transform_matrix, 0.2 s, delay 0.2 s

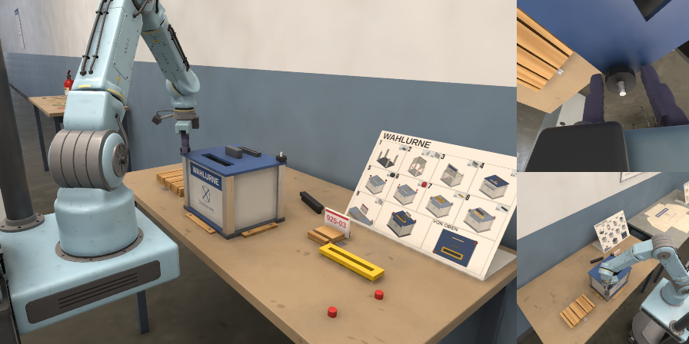R 418 320 1009, 0 -1 -100, -53 -85 1, 40. Camera -97 -738 1297, 58 76 -31, 80 -60 1
matrix: 0.846 -0.534 -0.002 0.418 -0.534 -0.845 -0.006 0.320 0.002 0.006 -1.000 1.009; gripper: 0.040

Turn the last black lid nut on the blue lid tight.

matrix: 0.925 0.379 0.004 0.400 0.379 -0.925 -0.005 0.322 0.002 0.006 -1.000 1.009
